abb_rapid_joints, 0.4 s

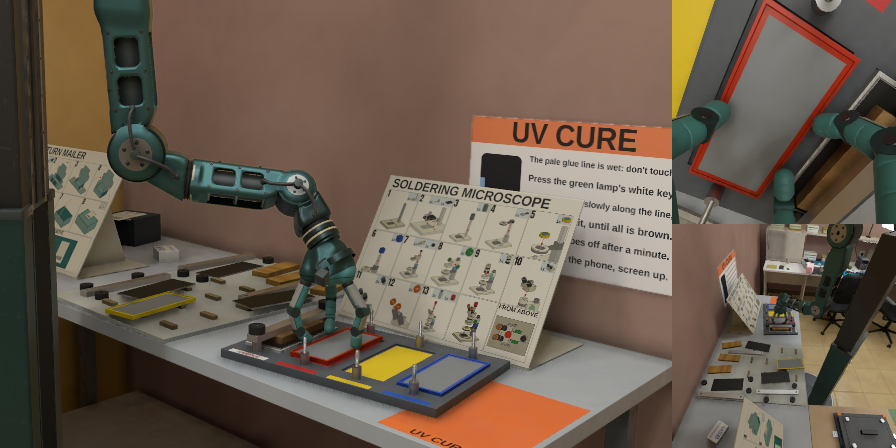R joints 0 -4 87 -32 -55 -125, 402 -48 35, 1 0 -100, -74 68 -1, 69, tips 0 -57 152, 31 18 152, -31 18 151. Torso joints 840. Base. Camera 237 -1385 467, 13 98 -18, 99 -13 2
MoveAbsJ [0.0,-4.0,87.1,-31.9,-55.3,-125.4], vmax, fine, tool0;
g_MoveTo 69.1;
Set_thumb [0.0,-56.9,152.3];
Set_index [30.8,17.8,151.6];
Set_middle [-31.2,18.0,151.2];
Set_torso [840.1];
Set_base [0.0,0.0,0.0];

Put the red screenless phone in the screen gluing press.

MoveAbsJ [-0.1,-4.1,87.2,-32.0,-55.3,-125.2], vmax, fine, tool0;
g_MoveTo 112.8;
Set_thumb [0.0,-63.4,151.7];
Set_index [56.7,32.3,151.9];
Set_middle [-56.4,32.7,151.7];
